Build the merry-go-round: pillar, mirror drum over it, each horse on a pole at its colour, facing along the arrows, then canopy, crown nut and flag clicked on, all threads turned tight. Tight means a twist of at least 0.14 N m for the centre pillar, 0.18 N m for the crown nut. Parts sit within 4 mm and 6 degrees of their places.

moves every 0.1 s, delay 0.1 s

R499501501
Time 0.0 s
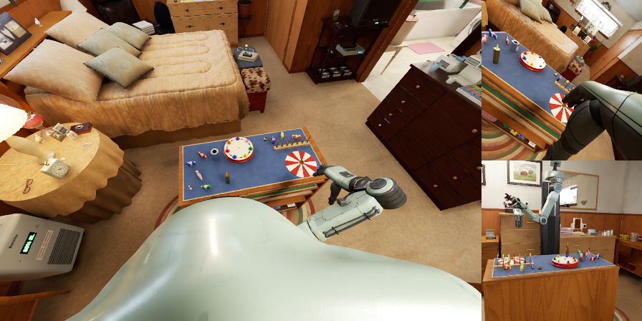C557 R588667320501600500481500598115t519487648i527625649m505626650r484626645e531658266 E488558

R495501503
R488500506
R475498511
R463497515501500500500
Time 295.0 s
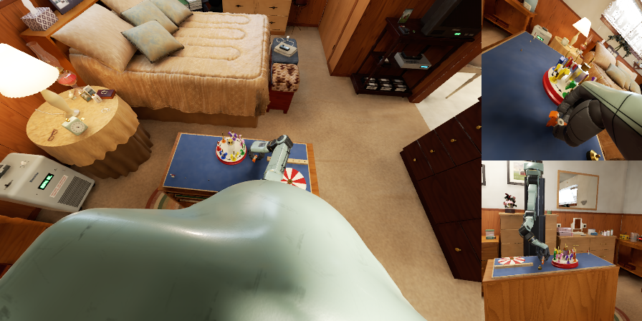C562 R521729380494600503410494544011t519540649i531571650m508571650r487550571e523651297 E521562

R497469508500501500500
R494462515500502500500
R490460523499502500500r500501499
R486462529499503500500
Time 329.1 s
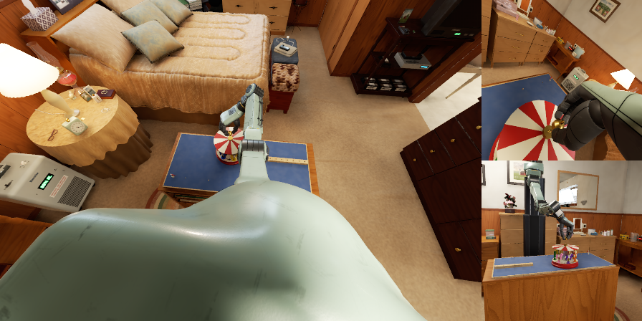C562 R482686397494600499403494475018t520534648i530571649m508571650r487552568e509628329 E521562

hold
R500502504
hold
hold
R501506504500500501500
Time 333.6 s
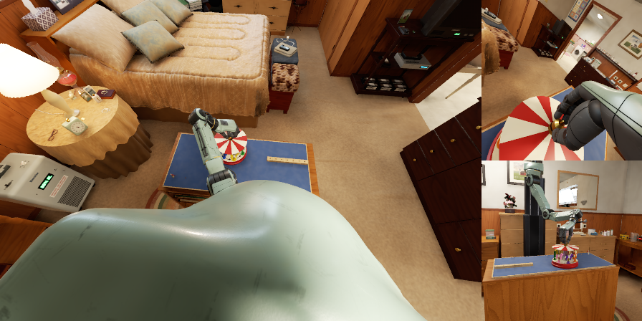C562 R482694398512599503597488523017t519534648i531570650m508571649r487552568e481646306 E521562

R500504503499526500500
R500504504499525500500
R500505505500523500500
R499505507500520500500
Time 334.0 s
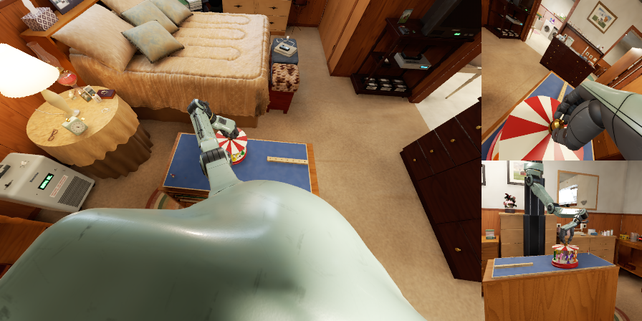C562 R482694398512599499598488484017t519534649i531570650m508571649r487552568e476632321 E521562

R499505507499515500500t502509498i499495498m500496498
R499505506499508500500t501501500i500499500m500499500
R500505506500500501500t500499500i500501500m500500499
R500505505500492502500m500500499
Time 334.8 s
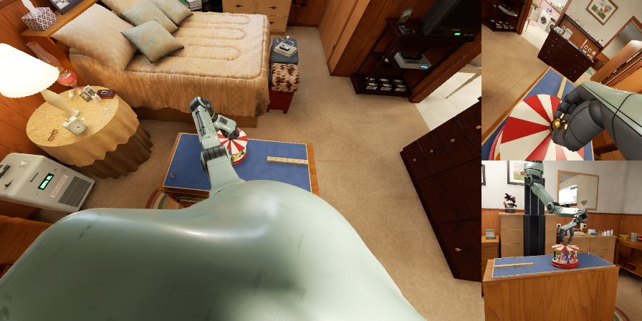C562 R482695397506600499599494489024t519531649i531573650m508574649r487552568e477634320 E521562

R500503502500470500500t500498500i500503500r500500501
R500503502500467500500t500502500i500505500m500503501r500498505
R500503502500463500500t500503500i499504500r500497508
R501502502501461500500t500503500m500502500r500497508
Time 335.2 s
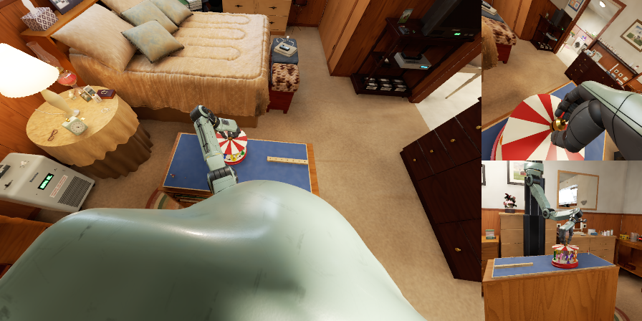C562 R482695398505600501595495532029t519530649i531578650m508578650r487551571e481645308 E521562

R501502501501461500500r500499506
R500502501501462500500m500501500
R500503502500463500500r500500502
R500503502500465501500
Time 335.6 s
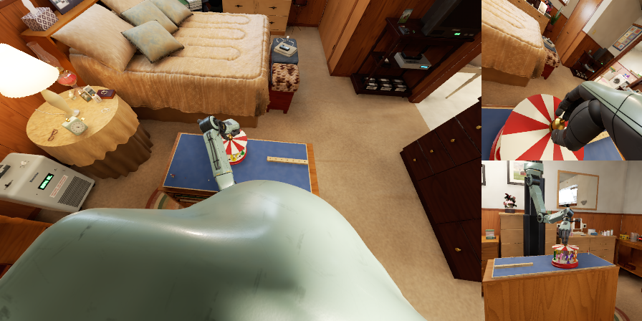C562 R482695398504600504561494579028t519532649i531580650m508580650r487549578e489656292 E521562

R500503502501467501500
R500503502501468501500
R500502502500469501500
R500502503500470501500
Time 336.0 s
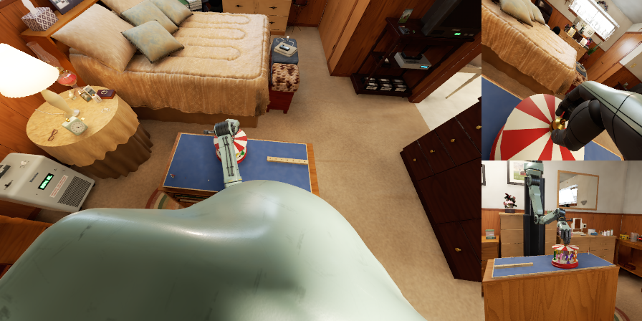C562 R482695398502600506515494599029t519532649i531580650m508580650r487549579e496660284 E521562

R500503503500470501500
R500503502499470501500
R501502502499470501500
R501502502500469501500
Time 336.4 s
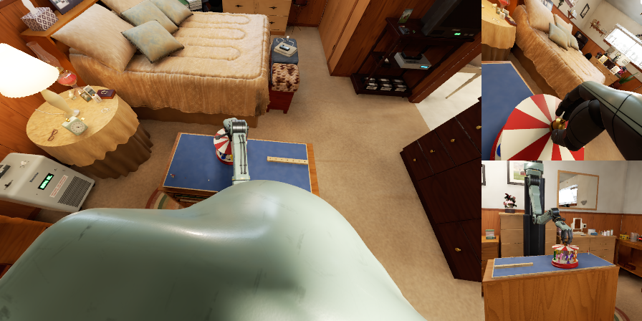C562 R482695398499600506470494595029t519532649i531580650m508580650r487549579e500659286 E521562

R501503502500467501500
R500503502499466501500i500499500
R500502503499465501500t500504500i500495500m500496500
R501502503499463501500t500505500i500494500m500495500
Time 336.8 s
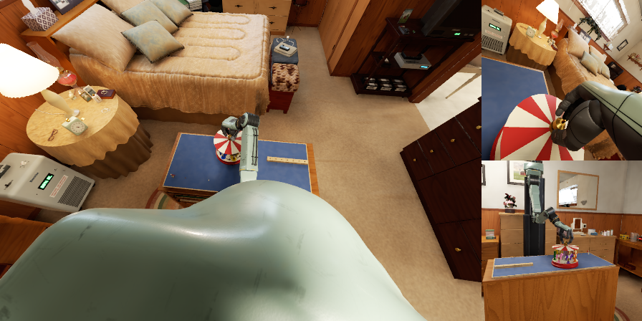C562 R481695397496600505427494568028t519532649i531579650m508580650r487549579e505655294 E521562

R501502503498461500500t500502500i500494500m500495500
R501502503499462500500t500499500i500494500m500495500
R500502504499466501500i500494500m500495500
R500502503498478501500i500499499m500495500
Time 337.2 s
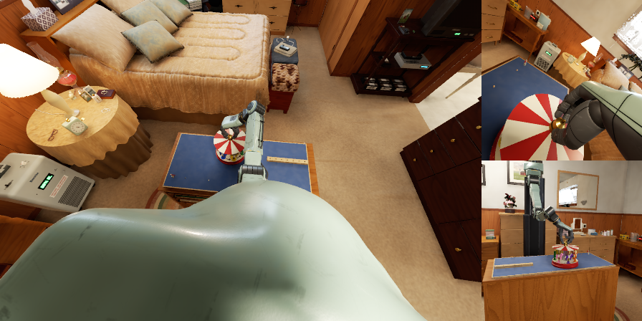C562 R481695397494600503402494518021t519533649i531573651m508573650r487549579e508645311 E521562

R501502503498491500500t500507498i499496498m500499499
R501502502t501514497i499494498m500498498r500500497
R501502502500500500500
Rm500496498r500500496
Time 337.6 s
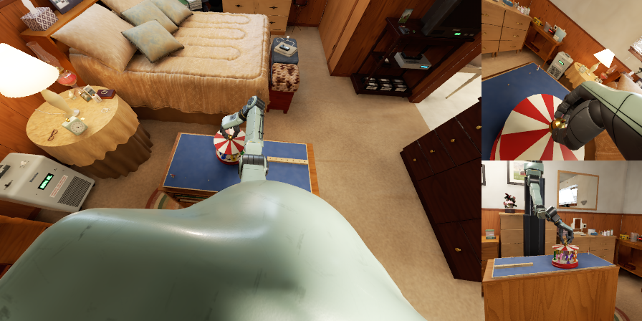C562 R482695397494600500400494505017t519535648i531571650m508572649r487549578e509638319 E521562

Rt501510498i499493498r500500497
R500502502500501500500r500500497
R500501502500512500500r500500497
R500501502499526500500r500501497
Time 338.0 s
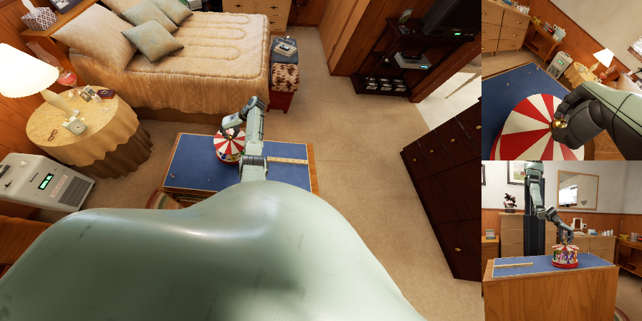C562 R482695397494600501400494508017t519535649i531571650m508572649r487549574e509639318 E521562

R500501502500534500500
R500502502500538500500t502512497m499495498r500501497
R500502502501539500500t503514496i498493497r500501497
R500501502501537500500t503515496i498492497m500494497
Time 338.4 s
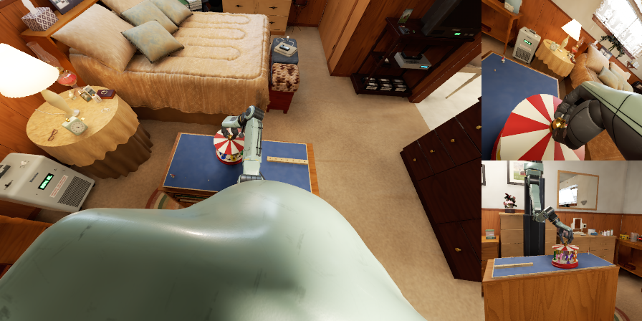C562 R481695397495600503418495557017t518535649i531571650m508572649r487550570e507650304 E521562

R500501502501535500500r500501498
R500501502500533500500r500501499
R500501502500531500500
R500501502501530499500
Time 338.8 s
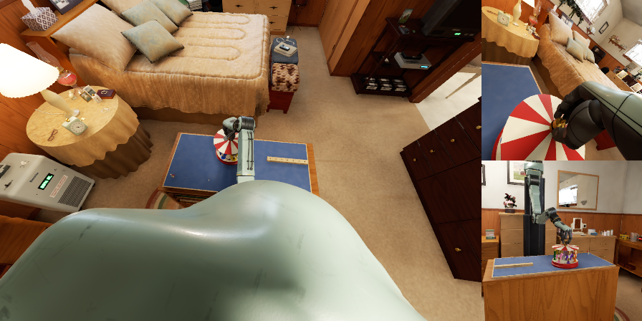C562 R482695397497600505457494590016t518536649i531571650m508572649r487551568e503658289 E521562

R500501502501530499500
R500501503500530499500
R500501503500531499500
R500501503500531499500
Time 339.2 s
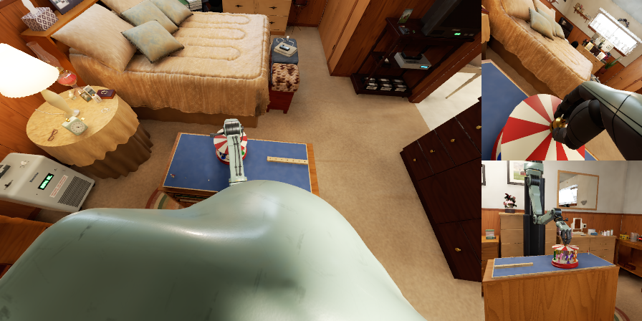C562 R482695398500600506502494600016t519536649i531571650m508572649r487551568e499660284 E521562

R500501503500531499500
R500501503500533499500t504515496m499494498
R500501503500534499500
R500501503500536499500
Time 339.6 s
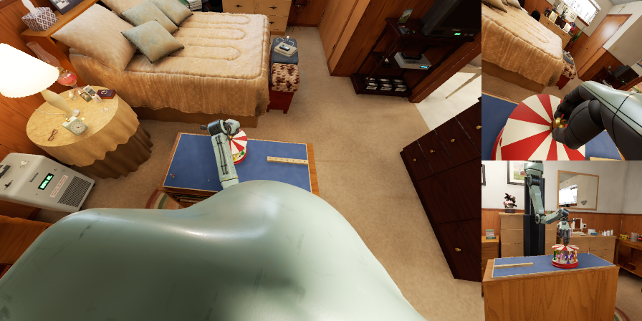C562 R482695398502600506549494587016t519536649i531571650m508571649r487551568e493658287 E521562

R500501503499538499500
R500501503499539499500
R500501503499539499500
R500501503499538499500
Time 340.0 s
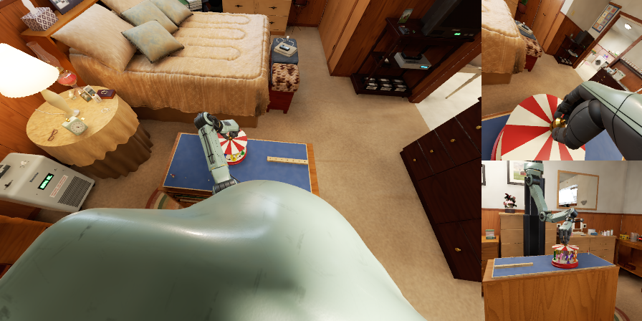C562 R482695397505600504588494547016t519536649i531571650m508571649r487551568e486652298 E521562

R500501503499536499500
R500501503499533500500
R500501504499531500500
R500501504498529500500
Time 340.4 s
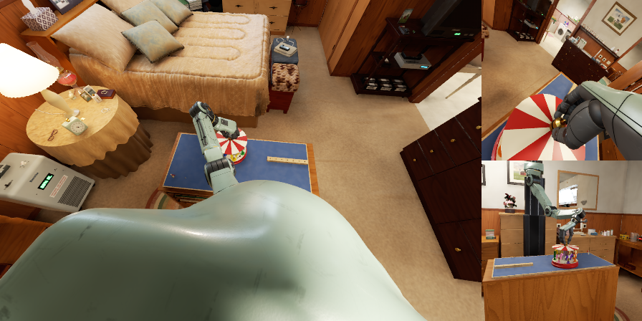C562 R482695397506600501600494496016t519536649i531571650m508571649r487551568e479639314 E521562

R500502505498526500500
R500502506499520500500t502510497i499495498m500497498
R500502506499510500500t501502500i500499500m500499500
R500503506499499500500t500499500i500501500m500501500
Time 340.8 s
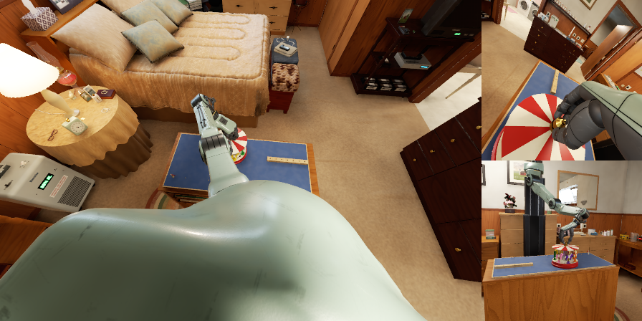C562 R482695397506600499593494463017t519535649i531571650m508572649r487551568e476623329 E521562

R500502504499488500500
R500502503499479500500t501499500i500501500m500501500
R500503502499474500500i500501500
R500502502500471500500t500497500i500504500m500503500
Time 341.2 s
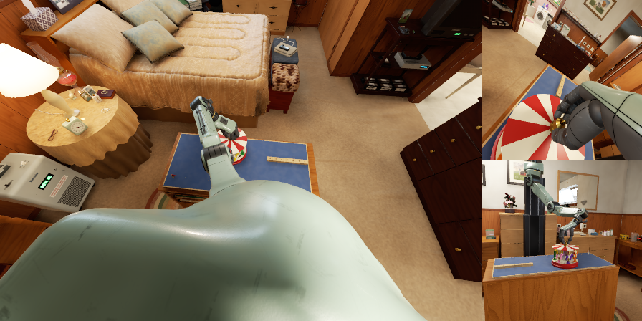C562 R482695398506600499598494483020t519533649i531572650m508574650r487551568e477629324 E521562

R500502502500470500500t500496500i500507500m500507500r500498504
R500502501500468500500r500497507
R500503502500463500500t500499500m501503500r500497508
R500503502501460500500t500502500i499501500r500499507
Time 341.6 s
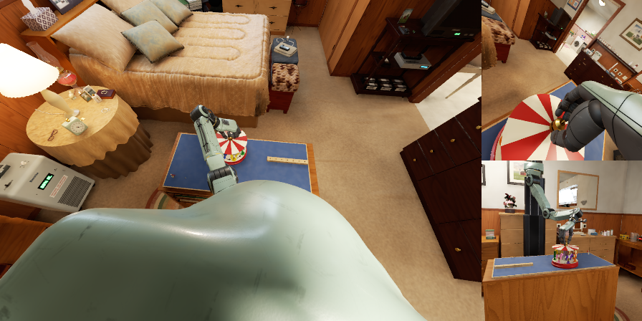C562 R482695397505600501595495531031t519530649i531579650m508580650r487549573e481645308 E521562

R500502502501461500500t500503500r500500505
R500502501501463500500
R500502502501464500500
R500502502500465500500r500500501
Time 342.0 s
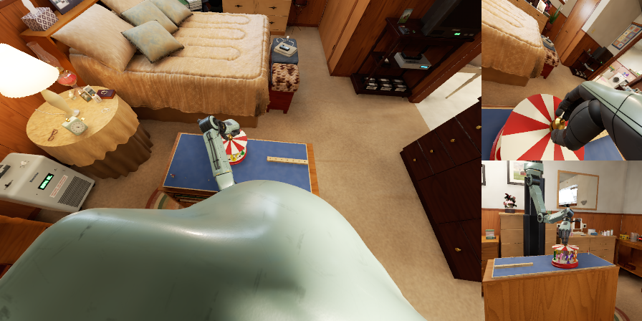C562 R482695397504600504562494578028t520532649i530579650m509580650r487548579e489655292 E521562

R500502502500467501500
R500503502500468501500
R500503502500469501500
R500502503500469501500
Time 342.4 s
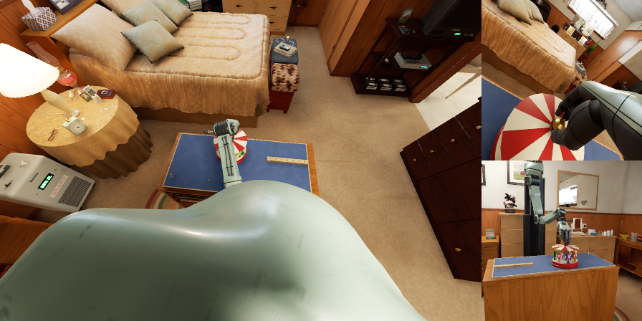C562 R482695397502600505517494598028t520532649i530579650m509580650r487548580e496659285 E521562

R500502503500469501500
R500502502500470501500
R501502502500470501500
R501502503500469501500
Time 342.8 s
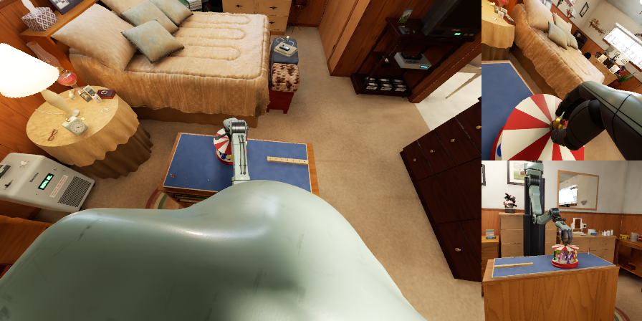C562 R482695397499600506471494595028t520532649i530579650m509580650r487548580e500659285 E521562

R500503503499468501500
R500503502499467501500
R501502502499466501500t500504500i500496500m500497500
R501502503499464501500t500506500i500494500m500495500
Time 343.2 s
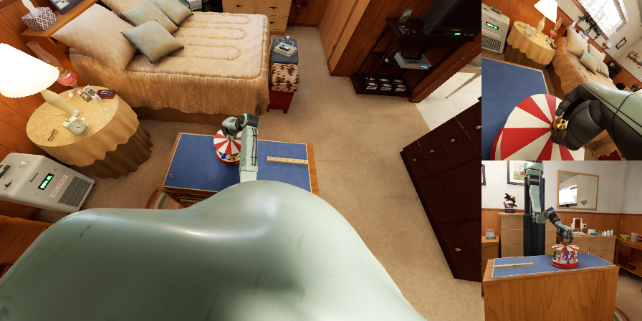C562 R482695397496600505424494565027t520533649i530579650m509579650r487548580e506654297 E521562

R501502503499462501500t500501500i500494500m500495500
R500501503499462500500i500494500m500495500
R500501504499463500500i500494500m500495500
R500502503498474500500t500506499i500498499m500499499
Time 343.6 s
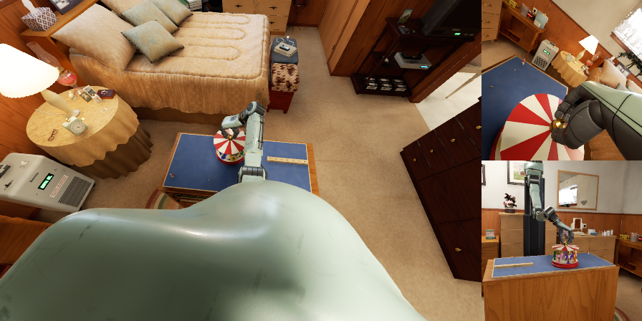C562 R481695397495600503402494521020t520533649i531572651m508574650r487548580e508646310 E521562

R501502503499489500500t500513497i499497498m499498498r500501497
R501502502499497500500t500517496i499495498m499497498r500500496
Rt500513496i499495498
Rt501511497r500500497
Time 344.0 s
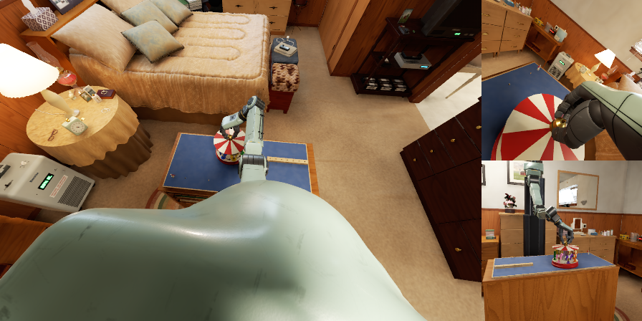C562 R482695397494600500400494503018t520536649i531572650m508574649r487548577e509638319 E521562

Rt501511497r500500497
Rr500500497
R500501503500510500500t501513496i499495498m500495498r500501497
R500501503500524500500t501515496i499494498m500494498r500501497
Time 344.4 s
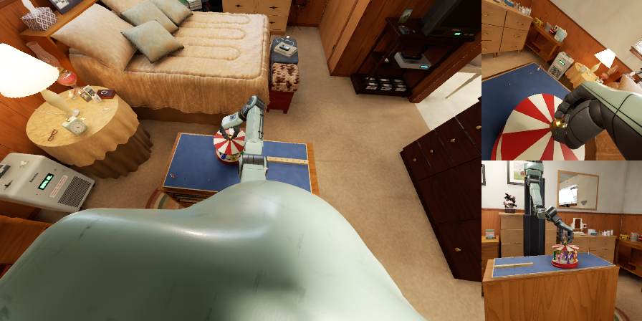C562 R482695397494600500400494505018t520536649i531572650m508574649r487548573e509638319 E521562

R499501502500533500500t501516496i499493498r500501497
R499501502501538500500r500501497
R499501503501539500500
R500501503501537501500i499494498m500494497r500501498
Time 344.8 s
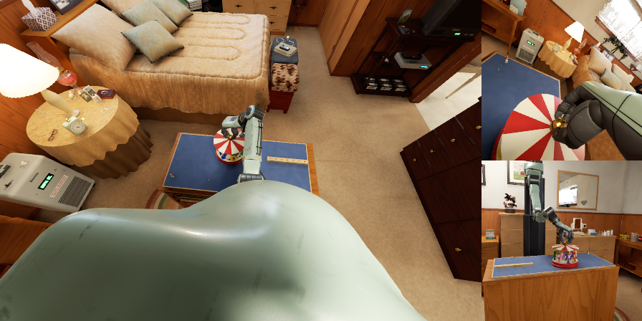C562 R481695397495600503416495554017t519536649i531571650m508574650r487550569e507650304 E521562

R500501503501535500500
R500501503500534500500
R500501503500532500500
R500501503501531499500
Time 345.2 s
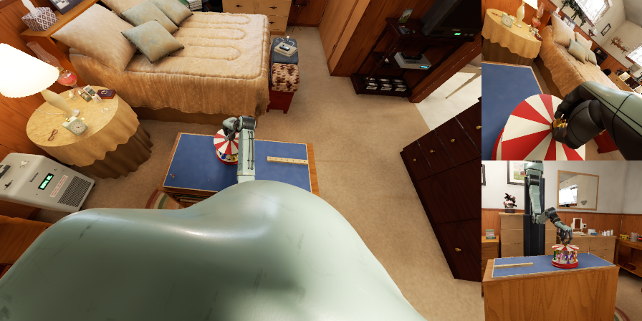C562 R482695397497600504455494589017t519536649i531571650m508574649r487551568e503657290 E521562

R500501503501530499500
R500501503500530499500
R500501503500530499500
R500501503500531499500t504516495r500501500
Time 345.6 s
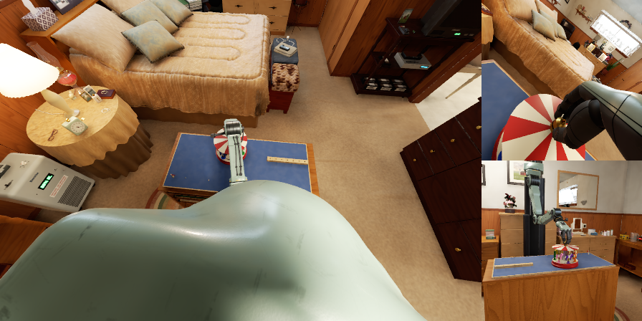C562 R482695397499600505499495600017t518536649i531571650m508574649r487551568e499660284 E521562

R500501503500532499500
R501501503500532499500
R501501503500533499500
R500501503500536499500
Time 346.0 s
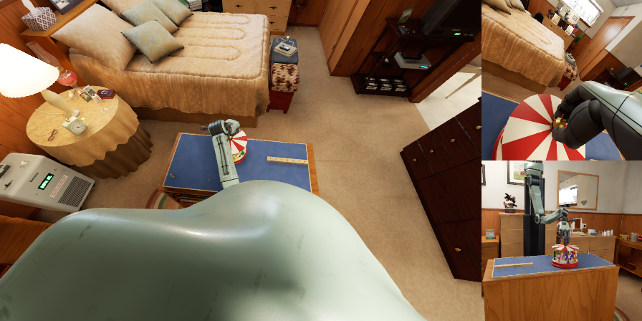C562 R482695397502600506546494589017t519536649i531571650m508574649r487552568e494659286 E521562

R500501503499538499500
R501501503499539499500
R501501503499539499500
R501501503499539499500
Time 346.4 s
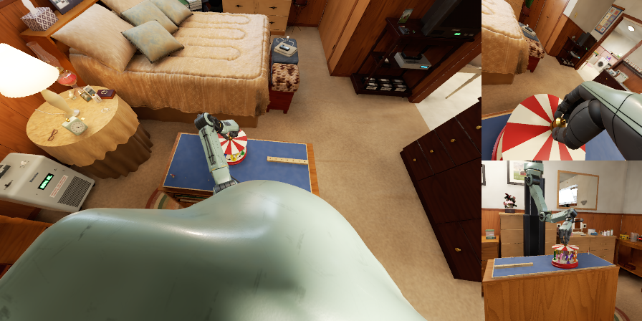C562 R482695397504600504587494550017t519536648i531571650m508574649r487552568e486653297 E521562

R501501503498537499500
R501501503498534499500
R501501503499531499500
R501501503499529500500
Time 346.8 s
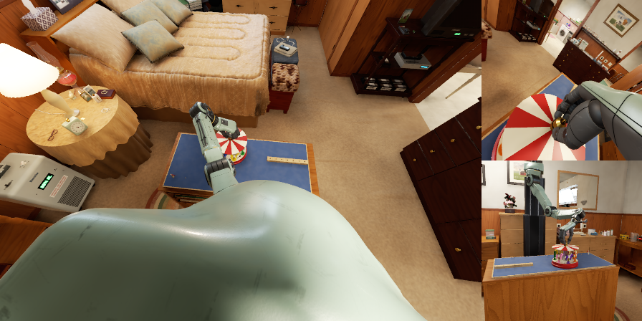C562 R482695397506600501600494498017t519536648i531571650m508574649r487552568e479639314 E521562

R500501505499527500500
R500502506499522500500t503512497i499495498m500495498
R500502505499512500500t501504499i500498499m500498499
R500502505499502500500t500499500i500501500m500500499
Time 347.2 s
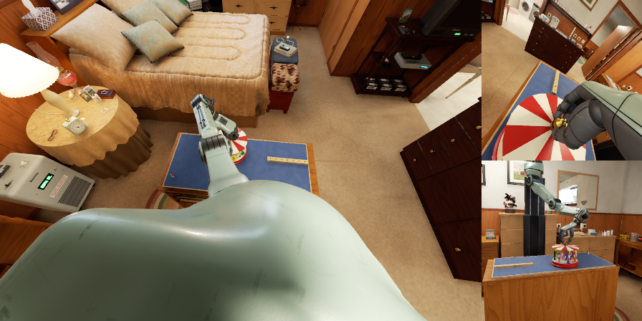C562 R482695398506600499593494463017t519536648i531571649m508574649r487552568e476623328 E521562

R500502504499491500500m500501500
R500502503499481500500t500499500i500501500
R500503501499475500500i500501500m500501500
R500503501499471500500t500497500i500503500m500503500
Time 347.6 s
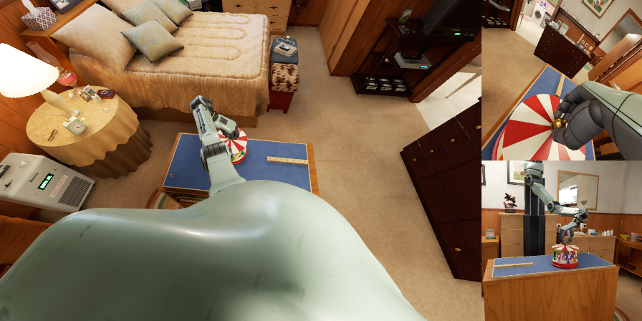C562 R482695398506600499598494481021t519534649i531573650m508576649r487552568e477628324 E521562

R500502501500470500500t500497500i500503500
R500502501500468500500
R500503502500464500500t500499500i500504500r500498504
R500503502501461500500t500501500m500501500r500497507
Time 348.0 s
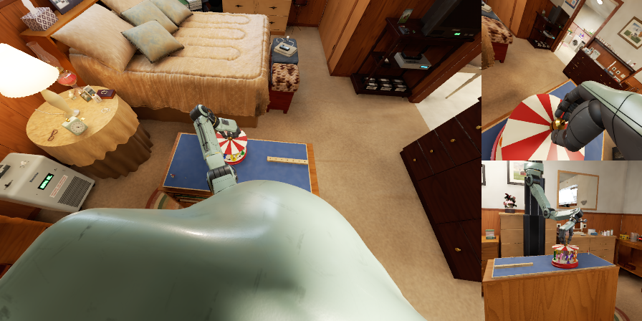C562 R482695398505600501596495528027t519531649i531576650m508579649r487552568e481644309 E521562

R501502502501461500500i500503500r500497508
R500502501501463500500r500499507
R500502502501464500500
R500503502500465500500r500500503
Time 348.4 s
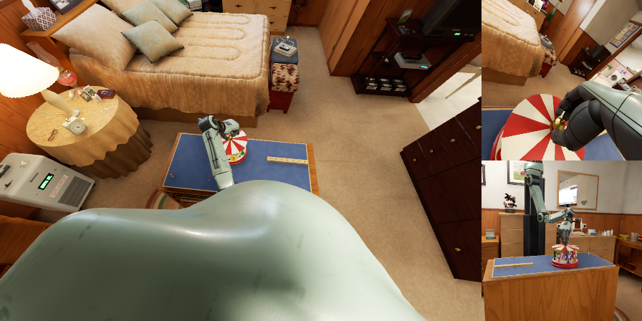C562 R482695398504600504564494576028t519532649i531579650m508579649r487548577e488655293 E521562

R500502502500467501500
R500502502500468501500
R500502502500468501500
R500503502500469501500
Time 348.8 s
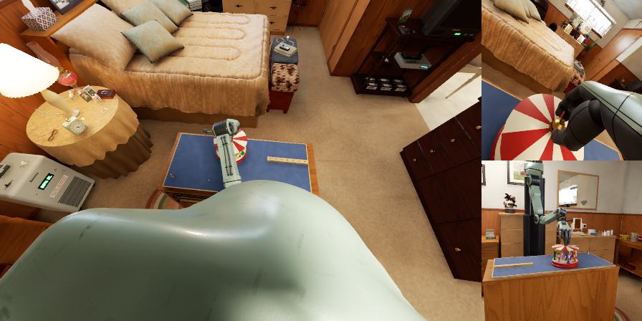C562 R482695397502600505519494598028t519532649i531579650m508579649r487548579e495659285 E521562

R500503503500470501500
R500503503500470501500
R500502503500469502500
R500502502500469502500
